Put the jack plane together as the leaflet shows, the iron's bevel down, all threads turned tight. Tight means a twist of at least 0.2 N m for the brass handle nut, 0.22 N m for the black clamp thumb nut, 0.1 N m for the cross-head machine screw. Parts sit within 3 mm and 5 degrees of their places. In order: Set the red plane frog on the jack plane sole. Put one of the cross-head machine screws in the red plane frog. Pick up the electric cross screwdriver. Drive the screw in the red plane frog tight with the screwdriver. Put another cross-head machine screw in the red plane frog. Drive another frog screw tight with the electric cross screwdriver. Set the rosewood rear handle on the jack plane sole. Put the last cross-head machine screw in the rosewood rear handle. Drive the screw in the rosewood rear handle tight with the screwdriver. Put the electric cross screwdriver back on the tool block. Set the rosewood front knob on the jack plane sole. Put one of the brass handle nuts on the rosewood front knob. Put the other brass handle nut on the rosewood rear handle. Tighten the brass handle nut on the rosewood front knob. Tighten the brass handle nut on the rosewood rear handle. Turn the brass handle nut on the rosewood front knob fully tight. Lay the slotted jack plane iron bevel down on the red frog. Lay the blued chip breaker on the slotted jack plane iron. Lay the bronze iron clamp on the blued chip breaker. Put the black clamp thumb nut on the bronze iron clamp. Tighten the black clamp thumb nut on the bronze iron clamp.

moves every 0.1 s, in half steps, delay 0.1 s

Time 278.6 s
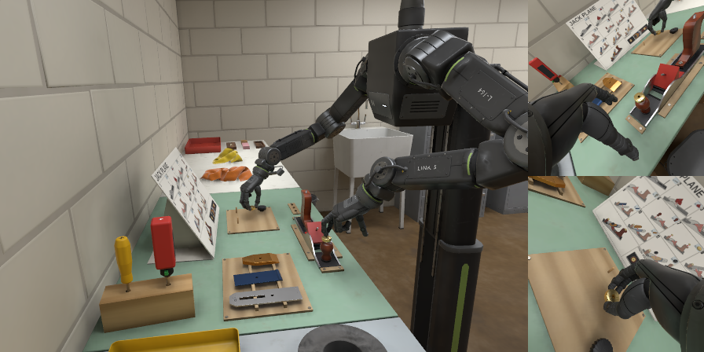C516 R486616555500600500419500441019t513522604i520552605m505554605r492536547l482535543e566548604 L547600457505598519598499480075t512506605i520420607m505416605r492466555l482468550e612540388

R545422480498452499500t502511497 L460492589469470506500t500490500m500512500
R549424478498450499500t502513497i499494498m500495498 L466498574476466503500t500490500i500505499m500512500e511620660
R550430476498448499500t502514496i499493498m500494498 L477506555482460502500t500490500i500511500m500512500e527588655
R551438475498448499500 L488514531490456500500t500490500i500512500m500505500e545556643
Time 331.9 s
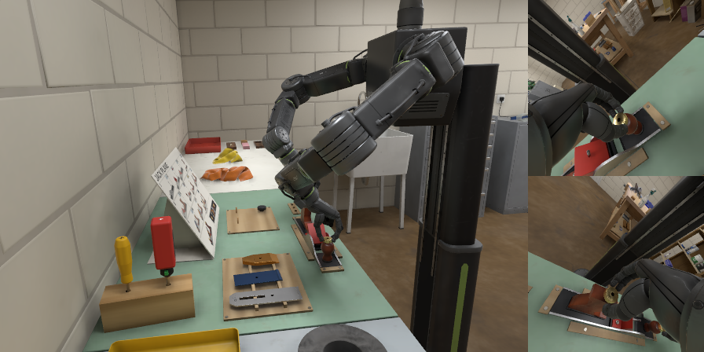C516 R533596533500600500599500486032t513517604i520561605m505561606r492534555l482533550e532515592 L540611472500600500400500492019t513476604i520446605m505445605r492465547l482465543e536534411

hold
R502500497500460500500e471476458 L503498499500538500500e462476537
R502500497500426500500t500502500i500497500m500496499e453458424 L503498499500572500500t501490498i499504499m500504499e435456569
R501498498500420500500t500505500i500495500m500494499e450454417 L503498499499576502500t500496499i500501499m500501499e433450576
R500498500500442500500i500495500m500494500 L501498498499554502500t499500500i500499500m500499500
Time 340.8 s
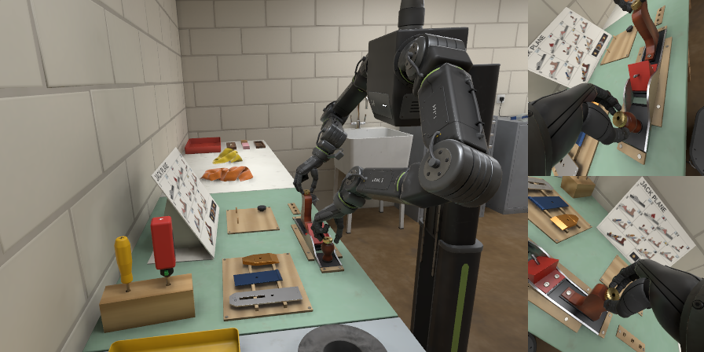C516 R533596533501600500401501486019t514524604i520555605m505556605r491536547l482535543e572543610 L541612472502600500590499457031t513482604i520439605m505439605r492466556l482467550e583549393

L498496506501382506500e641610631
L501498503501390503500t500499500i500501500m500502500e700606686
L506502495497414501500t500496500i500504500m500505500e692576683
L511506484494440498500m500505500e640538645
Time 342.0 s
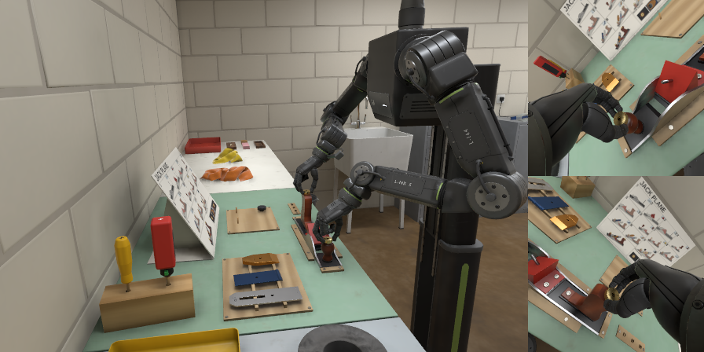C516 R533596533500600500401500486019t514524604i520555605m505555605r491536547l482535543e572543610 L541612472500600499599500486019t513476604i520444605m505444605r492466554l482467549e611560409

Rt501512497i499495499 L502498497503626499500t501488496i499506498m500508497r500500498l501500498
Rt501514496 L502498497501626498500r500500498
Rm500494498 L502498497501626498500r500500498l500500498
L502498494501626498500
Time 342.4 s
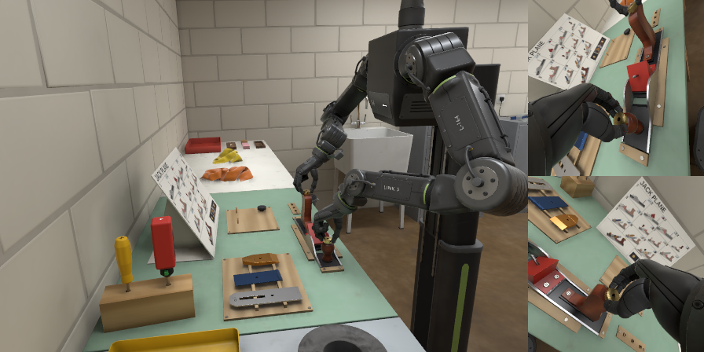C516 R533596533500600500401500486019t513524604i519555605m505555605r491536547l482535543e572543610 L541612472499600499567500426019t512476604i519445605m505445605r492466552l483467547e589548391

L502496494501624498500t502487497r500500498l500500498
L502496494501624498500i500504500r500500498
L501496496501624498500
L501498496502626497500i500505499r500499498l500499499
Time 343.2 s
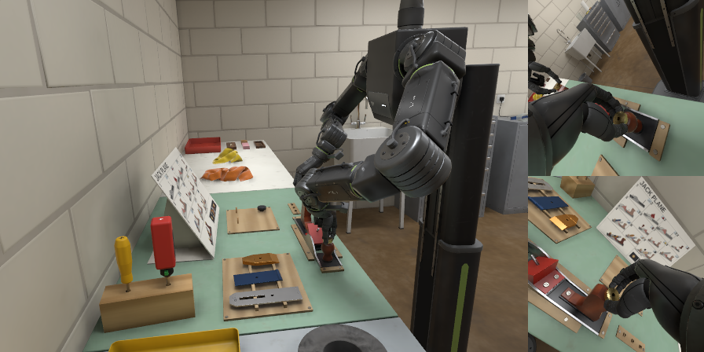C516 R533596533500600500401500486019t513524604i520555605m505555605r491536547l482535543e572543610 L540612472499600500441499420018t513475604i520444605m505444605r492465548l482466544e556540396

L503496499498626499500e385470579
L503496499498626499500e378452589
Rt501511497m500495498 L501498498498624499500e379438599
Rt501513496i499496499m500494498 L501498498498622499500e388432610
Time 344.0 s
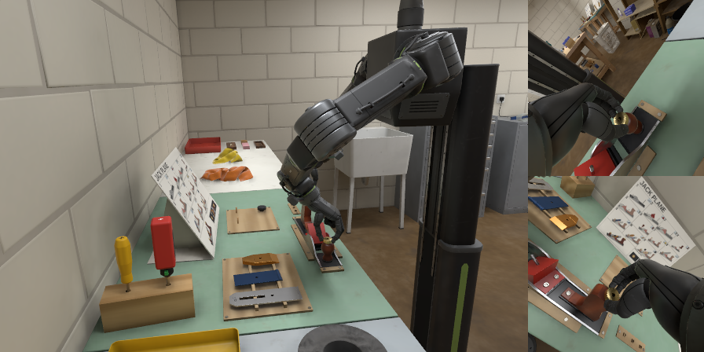C516 R533596533500600500401500486019t513524604i520556605m505555605r491536547l482535543e572543610 L540612472499600500403499525018t513477604i520445605m505446605r491464547l482465543e528528420

Rt500509498i500497499m500495499
hold
R502498497500502500500t500506498i500498499m500497499 L501498498500502500500t501492498i500503500m500504499
R502498497500506500500t500501499i499500500m500500499 L501498498500506500500t500499500i500501500m500501500e494492508
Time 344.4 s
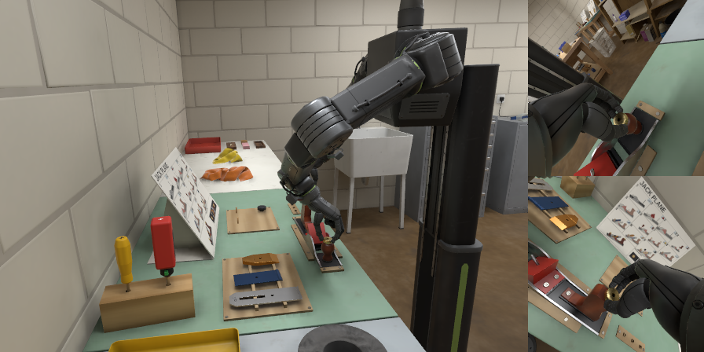C516 R533596533500600500401500486019t513524604i520555605m505555606r491536547l482535543e572543610 L540611472500600499404500526018t513476604i520445605m504445605r491464547l482465543e527527421

R502498497500508500500t500499500i499501501m500501500 L501498498500510500500t500501500i500499500m500499500e491490513
R502498497500508500500t500499500i500502500m500501500 Lt500502500i500498500m500499500e492490512
R503498499500490500500t500498500i500502500m500502500 L501500498500490500500t500502500i500498500m500498500e496490499
R503500499500452500500t500498500i500503500m500503500 L501500498502450501500t500502500i500497500m500498500e510492468
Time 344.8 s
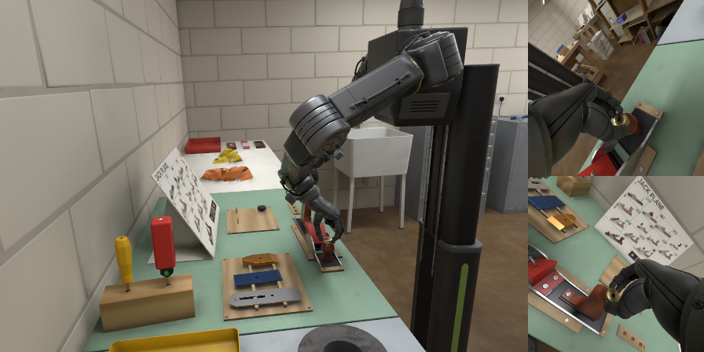C516 R533596533500600500401500490023t513522604i520557606m505557606r491536547l482535543e572544610 L540611472500600499405500530022t513478605i520444605m504443606r491464547l482465543e526526422

R502500501500412500500t500496500i500504500m500504499 L504500498502412501500t500504500i500496500m500495499r500501502l500501502
R503500499500386500500r500500501l500500501 L504498498502386501500m501496499r500502503l501502503
R502498501500376500500m500502500r500499503l500499503 L504498498502374501500r500503504l500502505
R502496501498372499500r500498506l501497504e457406531 L502498497503372499500m501499500r500501505l500500503
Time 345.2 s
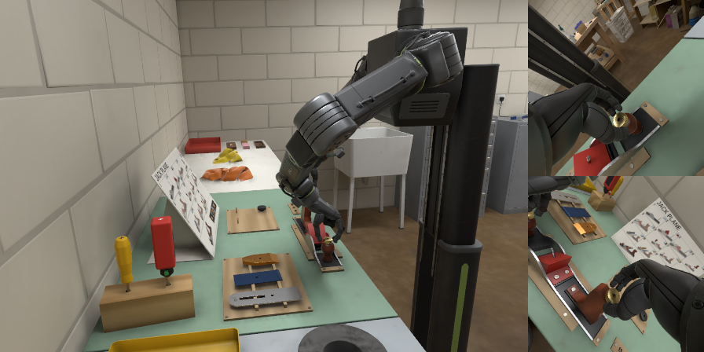C516 R533597533501600501415501447030t513518604i520561605m505561605r491536547l481535543e570533617 L540611472499600499401499486030t513482605i520440605m505439605r491465550l482466545e532526411

R500496500496372499500r500500504l500499503 L502500497503370499500i500499500l500500503
R499494502496372499500r500500502 L499500497503370499500r500499503
R496494502496372499500t500499500r500500502l500500501 L502500497502370501500r500500502l501501502
R495494504498374499500l500500501 L502498497502370501500
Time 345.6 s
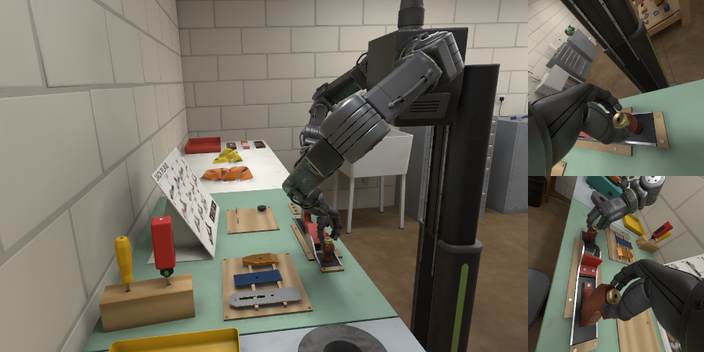C516 R534597533500600502470502405032t513518604i520562605m504564606r491535552l481534546e559519618 L540612472500600499434499425031t513483605i520439605m505438605r491466554l482467549e543526397

R497494501498374499500m501498499l500500501 L506496499502370501500
R498494499498372499500m501498499r500500502l500500501 L509496501504370501500
R501496496497370498500l501500501 L508494506504372501500
R501496496497370498500 L505496503506370502500
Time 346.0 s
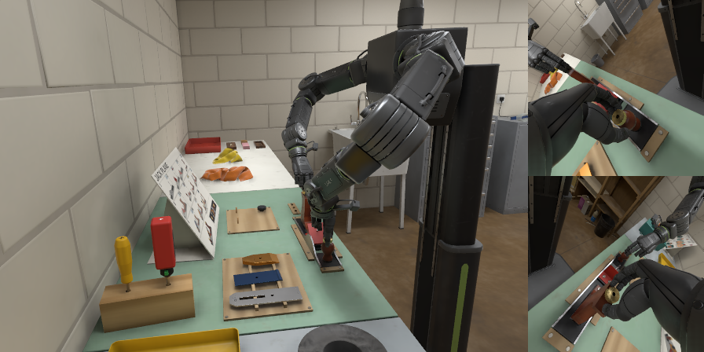C516 R533596533499600502538502408032t513517604i520562605m505562605r492534554l481534548e546514610 L541612471500600498498498400032t513483605i520438605m505438605r491466555l482468550e557529388

R501496496498382496500t500504500i500495500m500496500l501499502e433510427 L500496500505382503500t500495500i500504500m500504500
R501496498499414497500 L497496498504410505500i500505500m500505500
R501498498501448498500i500495500m500496501 L497496498501444506500t500495500i500505500m500505500
Rt500503501i500495500m500496501 Lt500495500i500505500m500499500
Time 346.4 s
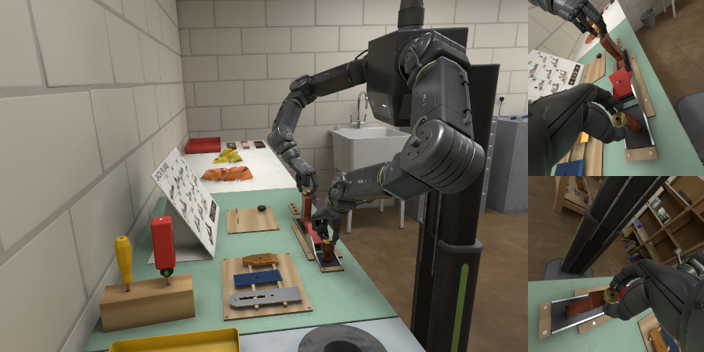C516 R533596533500600500583500445025t513520604i520557605m506558605r492534555l482533550e538516601 L541612472501600500554499416025t513479605i520442605m505441605r491466555l482468550e573538386

R502500501500504500500t500503500m500495500 L500498500499504502500t500499500i499501500m500501500
R503500502500548500500t500504500i500499500 L503500499500548500500t500495499i499503499m500503499r500500499l500499499
R503500502500588500500t500503499i500497499m500498499e547494555 L503500499500588500500t501490497i499506498m500506498r500500497l500500498
R503500502500614500500t501507498i499495498m499497498r500500499l500500499 L502500501500614500500t501488496i499507498m500507497
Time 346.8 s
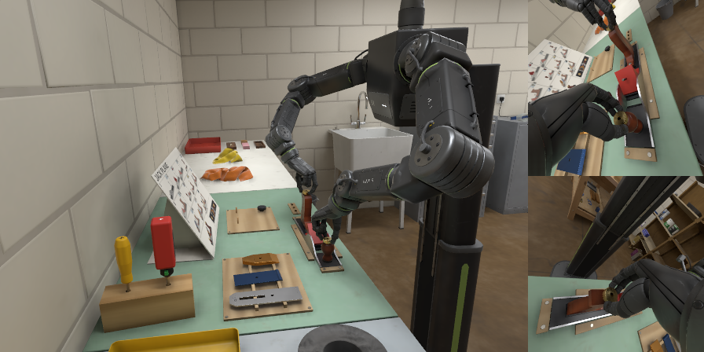C516 R533596533500600500580500440021t512522605i520556606m506555606r492534555l482533550e540516604 L541612472500600500549499413021t513476604i520442605m505442605r491466555l482467549e569536386

R502500504500626500500t503513497i499492498m499495498r500500497l500500498 L498498499500624500500i499507498m500508497l501500498
R505500503499630502500t503514496l501500498 L497496498500626500500t501489497i499506499m500508498r500500498l501499498
R506498502497630501500i499492498m500495499l501500498e571500556 L495496497500628500500i499504499r500500498
R510498500497628501500i498490498r500500498l501501498e587534550 L497496498500628500500r500500498l500500498
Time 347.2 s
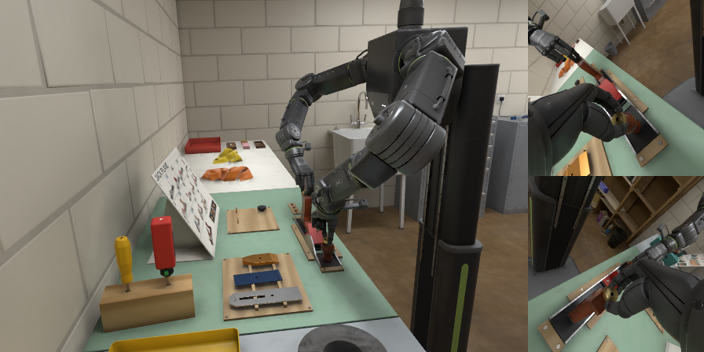C516 R532597533500600502525502403018t512524604i520556606m505553605r492534553l482533548e550514613 L541612472500600499484499401018t513475604i520445605m505443605r492466552l483467547e548525392

R509498497496628499500t503511497i498490497r500500498 L500496500501630498500i499506499r500500498l500500498
R508498496497630501500t505511497m500494498r500500498l500500498 L502496501502630497500
R504496498498632503500 L502496501501632498500t499490497r500499498l500500498
R503496499499634504500i499494498r500500498l500500498 L502496501499632497500e431504596
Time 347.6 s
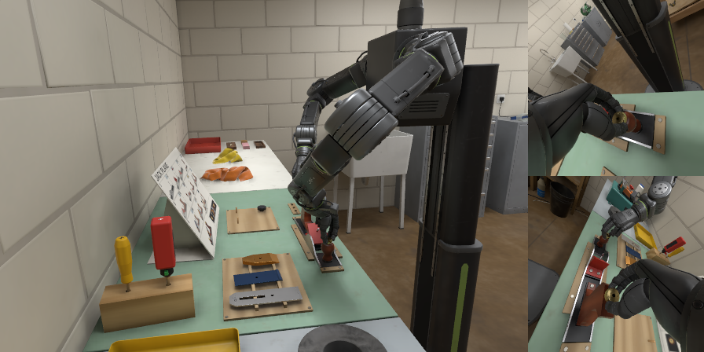C516 R533597533502600502457502410018t511523604i520553605m505554605r492534551l482533546e565524619 L540612472499600500424499435018t514475604i520444605m505443605r492466549l482467545e537525403

R503496499498634506500 L502496501498632499500
R504496498498634506500e526596455 L503498502498630499500
R504496498498618506500i499493498r500501498l500501499 L502498501498616499500t499488496r500499499l500499500
R504496498499582504500 L503498502498580499500
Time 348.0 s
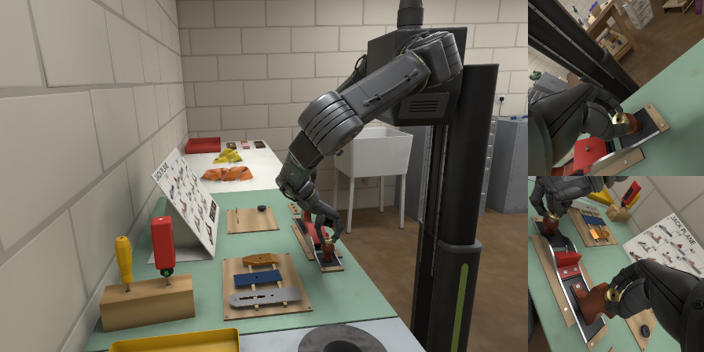C516 R533596533502600501409502460018t512523604i520554605m505554605r492534549l482533544e571538614 L540612472499600501400499501018t515475604i520446605m505444605r492465548l482467543e528525418

Lt495488496i500503499m500505498
hold
hold
Lt493489496r500499499l500499499
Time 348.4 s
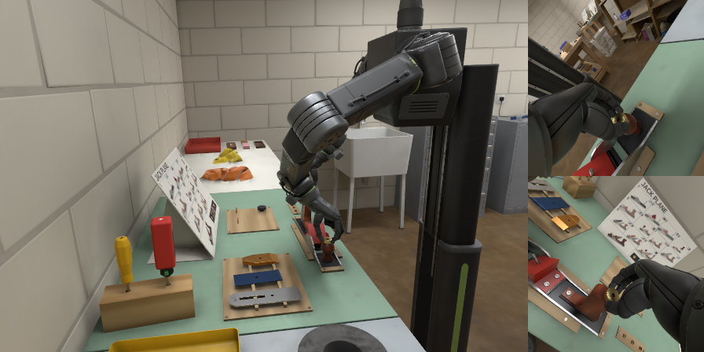C516 R533596533500600500401500485018t513523604i520554605m505554605r492535548l482534543e572543611 L540612472500600500403500526017t517475604i520446605m505444605r492465548l482466543e526525422

Rt502511498i499494499m500494498r500501499 Lt494491497m500504498e495494507
R504496498500506500500t501505499i499497499m500498499 L504498501500504500500t497496499i500501500m500502500
R504496498500510500500t500499500i500501500m500501500r500499500 L504498501500508500500t501500500i500499500m500499500r500501501l500501501e489486516
Rm500501500r500499500 L503498502500510500500t500501500m500499500r500501501l500501501
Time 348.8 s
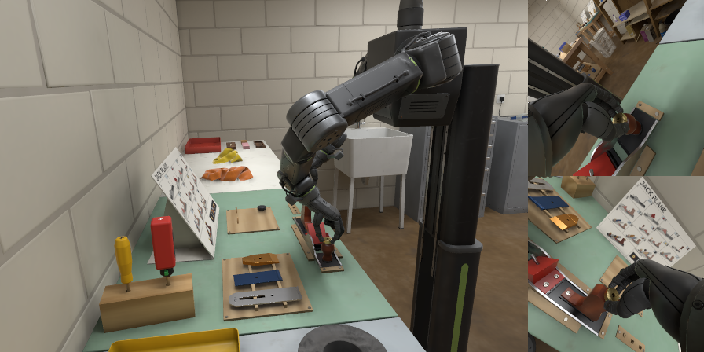C516 R533596533500600500401500487019t512523604i520555605m505555606r492536547l482534543e572543610 L540612472500600500404500527018t516476604i520446605m505444605r492464547l481465542e525524423

R504498498499504502500t500498500i500501500m500501500 L503498502500504500500t500501500i500498500m500498500
R503500499500472500500t500498500i500502500m500502500 L502498501500474500500t499502500i500497500m500497500
R503500499500432500500t500495500i500505500m500504500r500500501 L503498499500434500500t499504500i500495500m500496500
R500500500500396500500t500496500m500506499r500499503l500500502 L502500497502404501500t497505500i500495500r500502502l501501503e535502425
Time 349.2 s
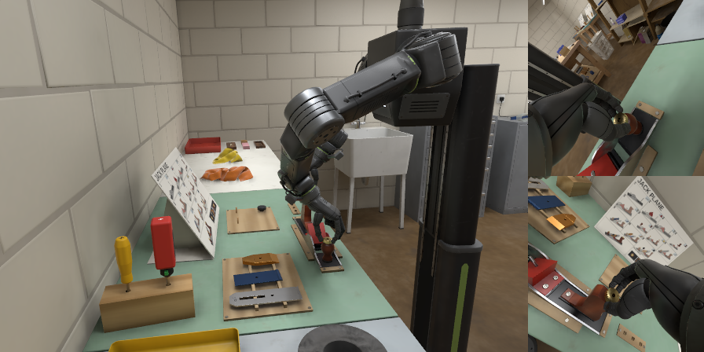C516 R533596533500600500401500483024t512521604i520557605m505558606r492535547l482534543e572541612 L540611472500600500403500524023t517478604i520443605m505441605r492465548l481466543e525523422

R500498500500378500500m500504499l500499503 L502500497502386501500t496504500r500501505
R502498501498372499500r500499505l501498503 L501500496502382501500r500501505
R502496501497372498500m501500500l500499504e448408523 L502500497500378500500l500500504
R499496502496372499500 L501498496500378500500
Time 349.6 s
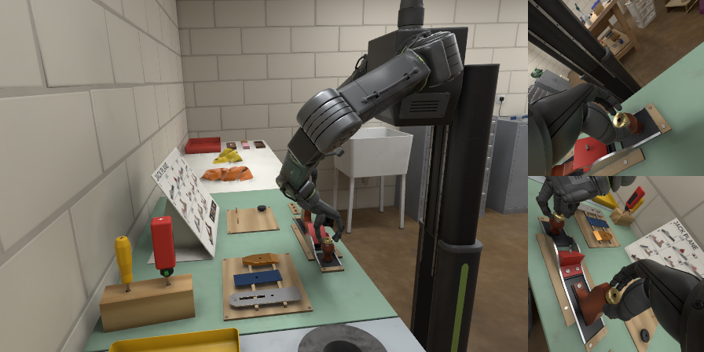C516 R534597533501600502432502426032t512517604i520562606m505562605r492533552l482533546e568528618 L540612472500600500406499465031t514482604i520439605m505439605r492466552l482467546e533524408

R496494502496374499500r500500502 L502498497502380501500t499498500i500501500m500501500r500500503l500500503e559490422
R493494503496374499500l500500502 L501496498503404499500t499495500i500505500m500505500
R496494502498374499500m501497500r500500502 L503498499503434499500
R500494500498372499500 L506498499503464499500t500496500i500505500m500505500
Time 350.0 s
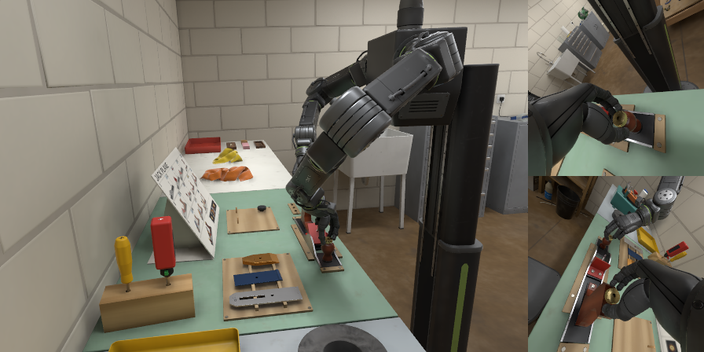C516 R533597533500600502496502400033t513517604i520561606m504564605r492533554l482533549e553515615 L540612472500600499443499418026t513480604i520441605m505441605r492466555l482467550e541522398

R504494498497372498500m502496500 L506498499502486501500t500496500i499499500m500499500
R508496496498370496500m502497499 L504498501502524501500t500496500
R508498498498372496500t500501500i499498499m502497499e430514425 L502500501499566502500t500497499i499505499m500503499r500500499
R507500500499396497500t500504500m502495500 L501500503499598502500t501494498i499509498m500507498r500500498l500500498
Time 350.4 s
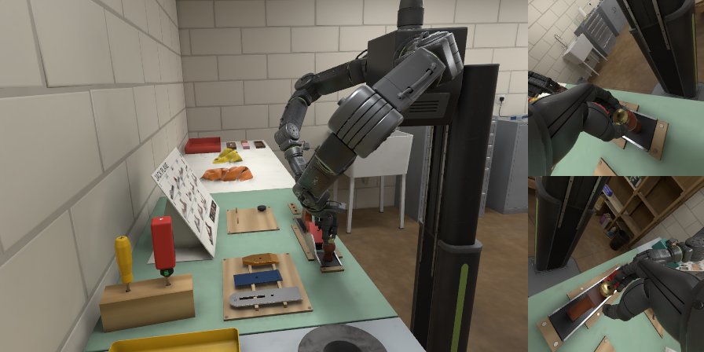C516 R532596533499600501560501420031t512517604i520563606m504559605r492533555l482533550e542515606 L541612471500600500446500416024t513475604i520438606m505440606r492466556l482467550e540523398

R504500501499428497500i500499500 L501498503500616500500t501490497i499511498m500509497r500500497l501500498e439506577
R502498501t500504500i500501500m500496500 L501498503500620500500
R503498499500486500500t500504500m500496500 L501496503498622499500t499489497r500500498l501500498
R503498502502526501500t500504500 L501498503498622499500t497489496r500500498e442496598
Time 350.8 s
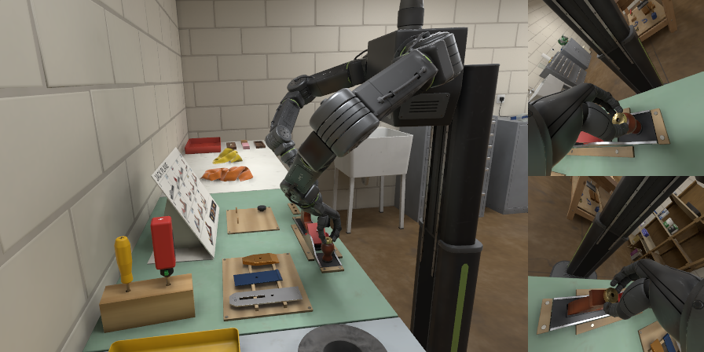C516 R533596533501600500586500450025t512521604i520562605m506556605r492533555l482533550e537516600 L540612471499600500408500461017t516475604i520446605m505444605r492466553l483467548e532524410

R503500502502568501500t500501500m500499500 L502498504498622499500r500500498l500500498
R505500503500604500500t500505499i500497500m499498499r500501499l501500499e556492563 L501496506498594499500t494490497r500500498l500500498
R505500503499622502500t501508498i500496500m499496498r500500497l501500498 L503496507497558501500
R507498505499628502500t502509497i500495499 Lt491493498i500501500m500506499r500500498l500500498
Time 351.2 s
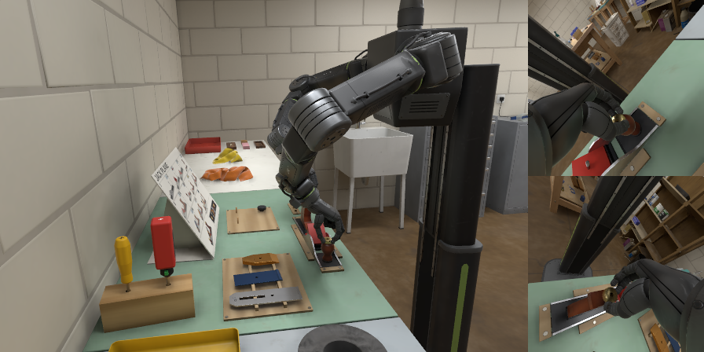C516 R532596533500600501564501423023t512522604i520561605m505554605r492534555l482533550e544515608 L540612471500600500402500520014t519472603i519448604m505444604r492467551l482467546e525523422

R506498502499630502500t502510497m500496498l501500498 Lt490493497r500500498
R508496498497630501500t503510497i500497499m500496498r500500498l500500498e579518554
R511496495496630499500m500495498r500500498
R511496495494630501500r500500498l500500498 Lt490493497r499499499l500499499
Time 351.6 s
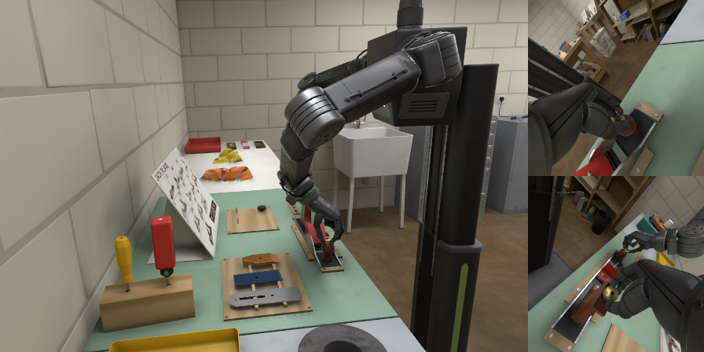C516 R532597533500600503499503400018t510524603i520557604m505553604r492533552l483533547e555516616 L540612471500600499403500526014t518472603i519448605m505444605r492467549l482467544e525523423

R509496497495630504500m500497499r500500498
R505496496497632505500t506512497r500500498l500501498
R503496495498634506500r500501498
R502496494498634506500t508511497l500501498
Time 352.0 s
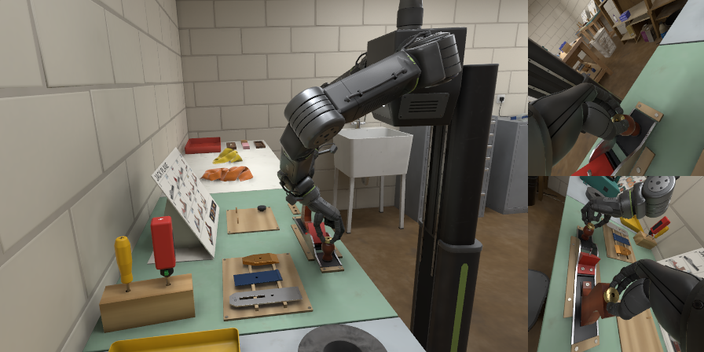C516 R533597534502600502435503424018t508523603i520556604m505553604r492533549l482533545e569529618 L540612471500600499403500526014t518472603i520448605m505443606r491466548l482466543e525523423

R502494494498630506500t508511498e517598446 Lm500508497r500499499l500499499
R503494495497602505500m500495499r499501499
R505494493
hold
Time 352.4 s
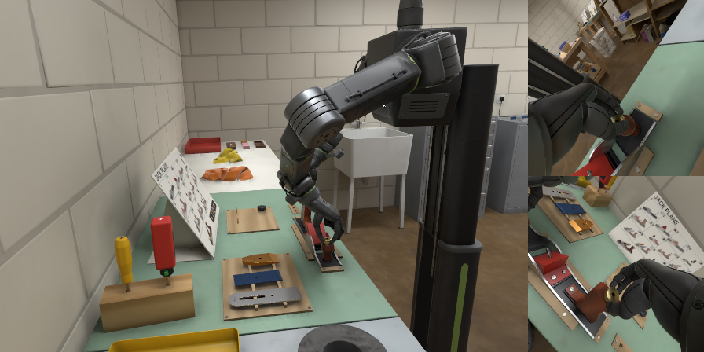C516 R533596534501600500402501479019t510524604i520557604m504554605r492534548l482534544e572541612 L540612471500600499403500526014t518473603i520448605m505444605r491465547l482465542e525523423

Li501500500m500506498r500499500
hold
R502498497500502500500t502510497m501493497r500501499l500501499
Li499502499
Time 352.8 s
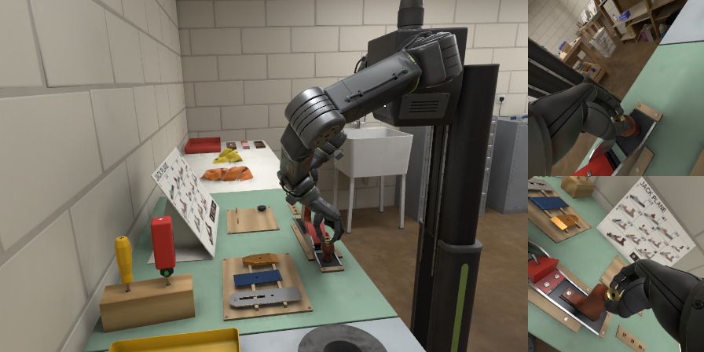C516 R533596533500600500401500486019t514524604i520557604m504555606r491535547l482535543e572542611 L540612471500600499403500526014t518473603i520448605m505444605r492464547l482465542e525523423

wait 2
R503498495499504502500t500506498m500496498
R503498495499508502500t500501500m500499500
Rt500499500i500501500m500501500
R502498497500500500500t501499500i500502500m500501500
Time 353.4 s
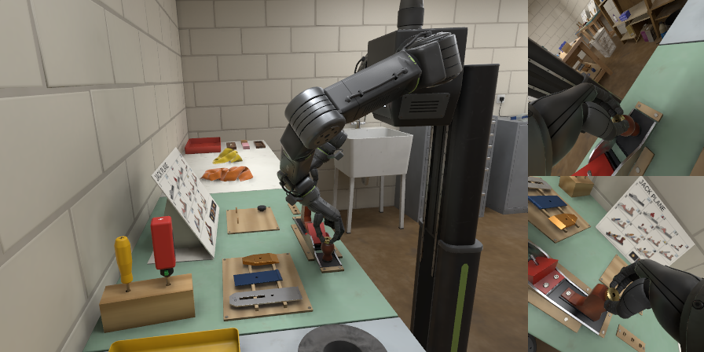C516 R533596533500600500401500489021t513523604i520557604m505556606r492536547l482535543e572543610 L540612471500600499403500526014t518473603i519449604m505444605r492464547l482465542e525523423

R501498498500464500500t501498500i500503500m500501499
R502498501500426500500t501498500i500504500m500502499
R502498504500396500500t500497500i500502500 Lt491493498
R503498507498380499500t500497500i500500501m500503500r500500501l500500501e480408547 Li501500500
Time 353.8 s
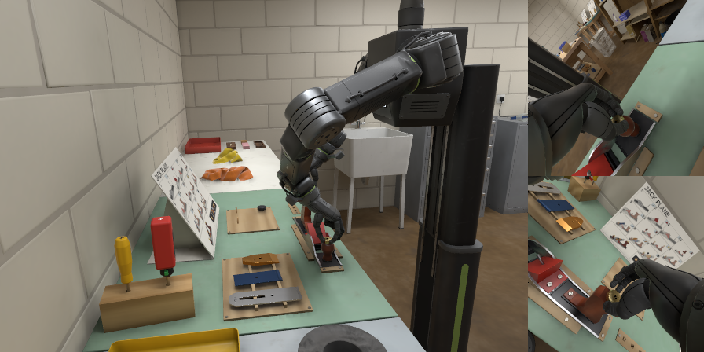C516 R533596532500600501405501467026t514521604i520560604m505558605r492536547l482535543e571537614 L540612471500600499403500526013t517473603i519449604m505444605r492464547l482465542e525523423

R503498507498376499500m500503500l500499502
R501496506497374498500t499498500r500499503l500499503
R499496504496376499500i500501500r500497504l501498503e424410501 Li499501500
R496494502496382499500t499502500i500499500m501497500r500499507l501499506
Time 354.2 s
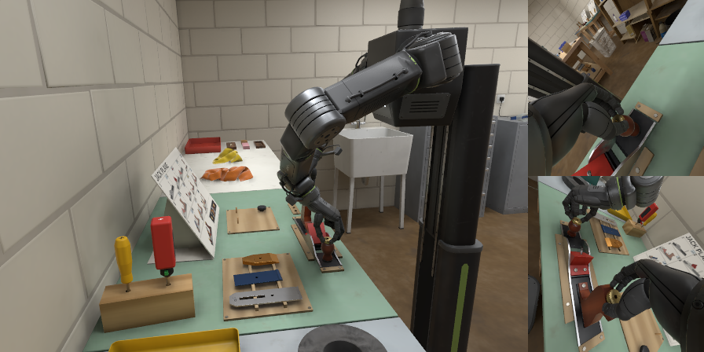C516 R534597533501600502447503415030t513518604i520560605m505561605r492535549l482534545e564524619 L540612471500600499403500526013t517473604i520449604m505444605r492464547l482465542e525523423

R495494504494410501500t500504500i500496500m501500500
R495494504496442502500i500497501m501500500l500500503
R498496503497472501500t500499500i500496500r500500501
R501496503500494500500i500496500
